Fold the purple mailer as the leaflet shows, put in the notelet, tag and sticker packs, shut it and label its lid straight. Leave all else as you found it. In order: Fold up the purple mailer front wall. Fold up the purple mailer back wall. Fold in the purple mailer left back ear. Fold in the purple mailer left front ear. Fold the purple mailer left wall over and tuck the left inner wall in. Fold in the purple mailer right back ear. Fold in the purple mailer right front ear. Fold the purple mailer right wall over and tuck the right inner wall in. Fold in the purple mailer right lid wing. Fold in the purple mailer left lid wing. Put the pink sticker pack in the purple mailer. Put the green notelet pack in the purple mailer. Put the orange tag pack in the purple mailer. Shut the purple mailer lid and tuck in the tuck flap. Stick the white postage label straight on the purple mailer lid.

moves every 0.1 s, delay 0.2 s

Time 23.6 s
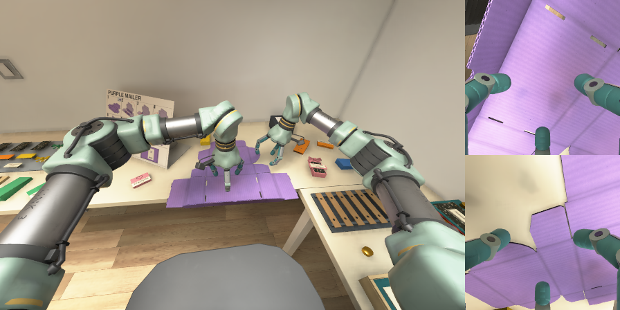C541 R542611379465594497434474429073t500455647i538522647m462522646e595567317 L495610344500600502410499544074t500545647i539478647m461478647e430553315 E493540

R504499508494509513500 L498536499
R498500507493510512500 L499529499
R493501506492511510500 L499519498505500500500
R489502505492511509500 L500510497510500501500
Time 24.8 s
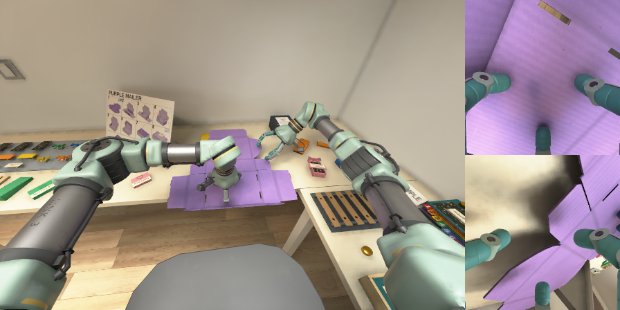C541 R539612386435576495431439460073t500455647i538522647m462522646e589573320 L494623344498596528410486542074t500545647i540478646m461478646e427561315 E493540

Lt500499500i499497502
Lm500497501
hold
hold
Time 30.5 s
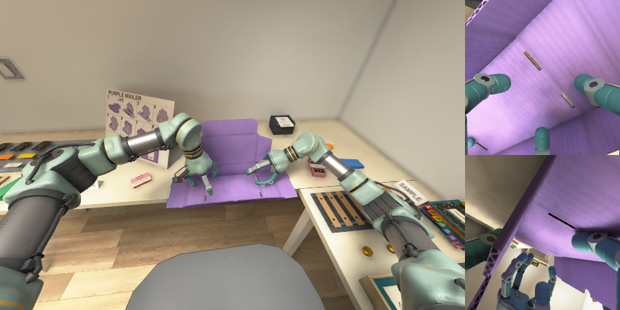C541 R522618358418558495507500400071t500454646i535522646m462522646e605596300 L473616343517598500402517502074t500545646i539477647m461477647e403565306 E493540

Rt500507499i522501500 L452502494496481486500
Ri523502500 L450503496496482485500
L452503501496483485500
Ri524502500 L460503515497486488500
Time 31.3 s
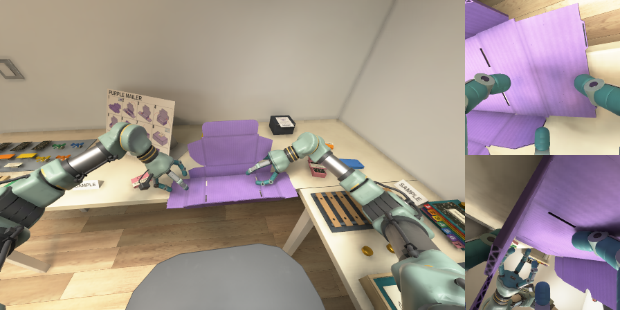C541 R523618358418558495506500400071t500455647i536522646m462522646e606596301 L449618349542591503415541467074t500545646i539477647m461477647e384574290 E493540

Ri527503500 L518501512
L526501500
Rt500506499i528503499 L529501491
Ri529503499 L523500480
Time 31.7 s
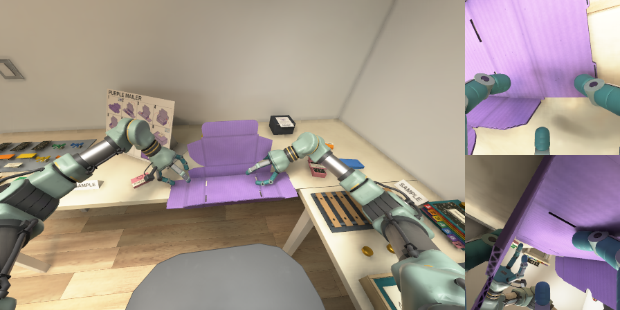C541 R522617358418557495506500400071t500455647i536522646m462522646e606596300 L452618355542591503415541467074t500545646i539477647m461477647e389574294 E493540

L518500472501500501500
Ri530503499 L516500468504499502500
L517501469508500504500
Ri531504499 L518502475511502508500
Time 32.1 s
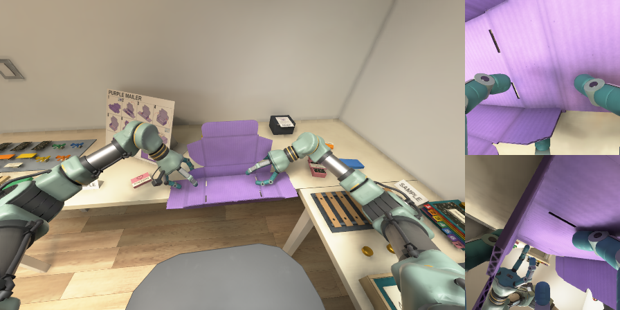C541 R522617357418557495506500400071t500456647i536522646m462522646e606596300 L459619348541591504415540467074t500545646i539477647m460478647e388576293 E493540

L518503482513506511500
Ri531504498 L517503489514509514500m502499500
Rt500505498i531504498 L517503494513512515500
L520502498511514516500
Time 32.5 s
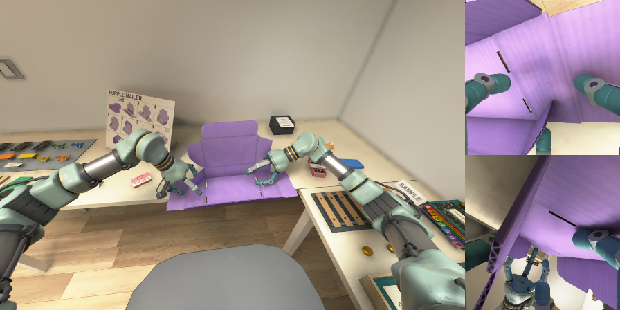C541 R522617358418557494507500400071t500456647i537522647m462522646e606596301 L463620342532593515410535475074t500545646i539477647m460478647e388576293 E493540

Ri532504497 L523502502509514515500m502498500
Rt500504499 L526501505506510511500
Ri532505497 L525500507
Ri533505497 L519499506m501497500
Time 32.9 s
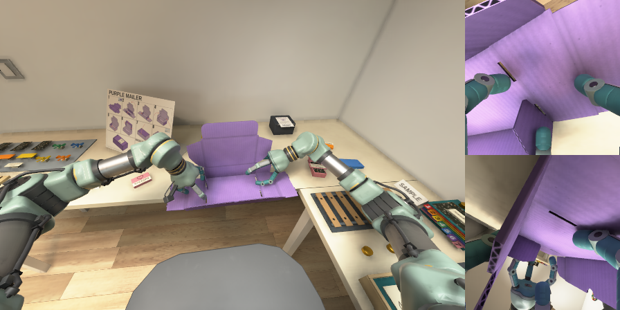C541 R522617358418557494507500400072t500456646i537522646m462522646e605596301 L469621342520595522403523491073t500545646i539477647m462479647e395572299 E493540

Rt500504500 Lm500497500
Lm499498500
Rt500505500
Ri534505497 Lm498499500
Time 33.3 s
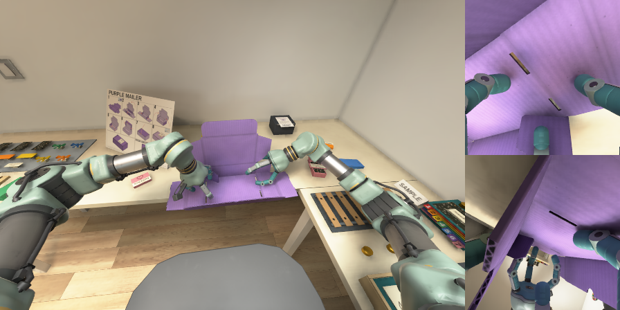C541 R522617358418557494507500400073t500454646i537522646m462522646e605596301 L474621344519596522402521493073t500545646i539477647m463477646e399571302 E493540

Lm497499500
hold
Rt500506499
Rt500507499i535505497 Lm497499500
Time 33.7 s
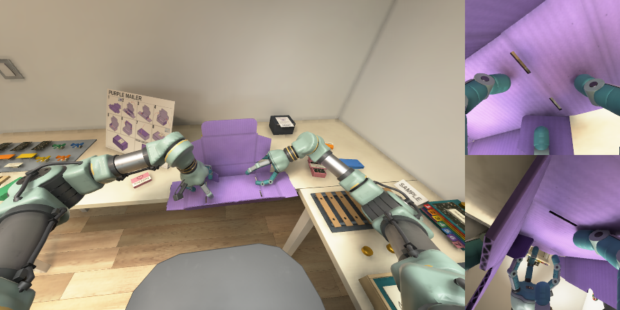C541 R522617358418557495506500400073t500454647i538522646m462522646e605596301 L474621344519596522402521493073t500545646i539477647m462477646e399571302 E493540

L501499499
hold
hold
Ri536506496 L493499495500499500500
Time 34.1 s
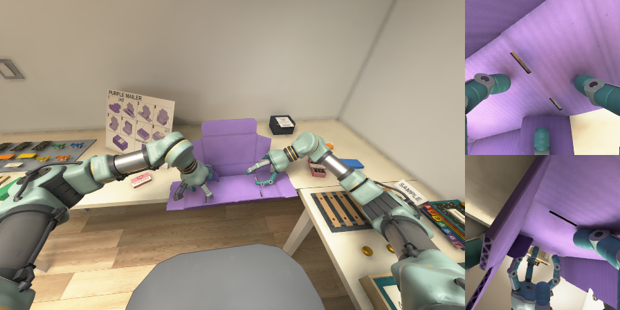C541 R522617358418557495506500400073t500454647i538522647m462522646e605596301 L474621343519596522402521493074t500545646i539477647m461477646e399572302 E493540

Rt500508499 L485499490499498499500m498500501
L472497489494499498500
L461496490488500496500
L453494493484501494500
Ri537506496 L448493493484501494500m501500499
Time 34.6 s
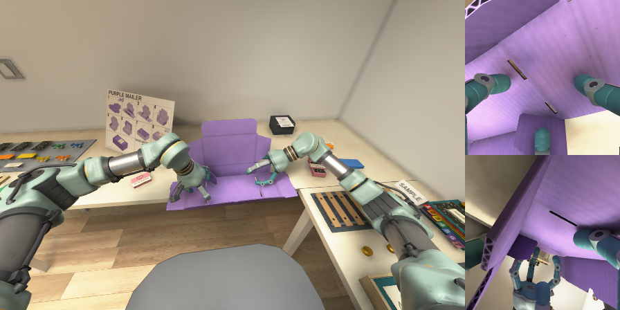C541 R522617358418557495506500400073t500455647i538522647m462522646e605596301 L469621341519596520403521492075t500545646i539477647m459477647e393571299 E493540

L448493489489501495500m502501499
L454494482
L469497470501500499500m501500500
L485501459505500500500
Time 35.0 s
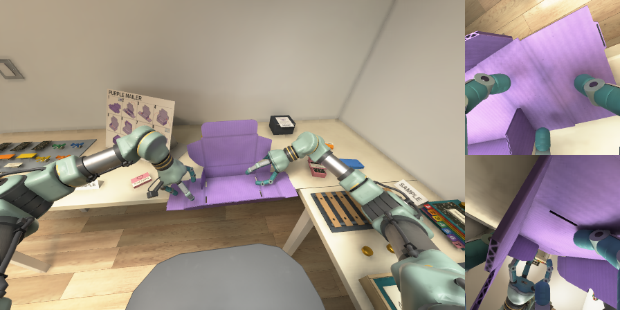C541 R522617358418557495506500400072t500456647i538522647m462522646e606596301 L454619338525597505404526489074t500545646i539477647m460478646e383570290 E493540

Rt500506499 L496502458506499501500
Ri538506495 L503502464505499501500
L512501479
L522501492
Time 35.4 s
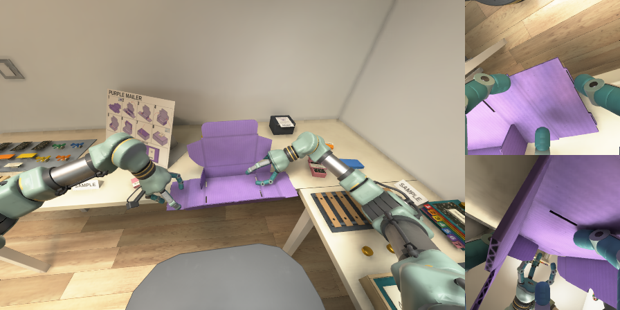C541 R522617358418557495506500400072t500456647i538522647m462522646e606596301 L448619327525596509404526490074t500545646i539477647m461477647e376571282 E493540

L529500503
Rt500505499i538507495 L531499512
L523495521
L515493529
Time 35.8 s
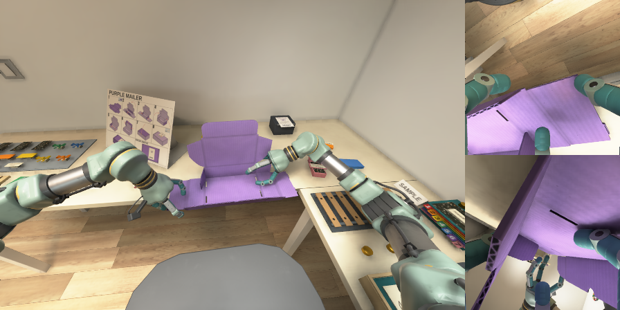C541 R522617358418557495506500400072t500456646i538522647m462522646e606596301 L454620325525596511404526490074t500545646i539477647m461477647e380573286 E493540

L514492531
L519493530
Rt500505500 L528495526
L534498521
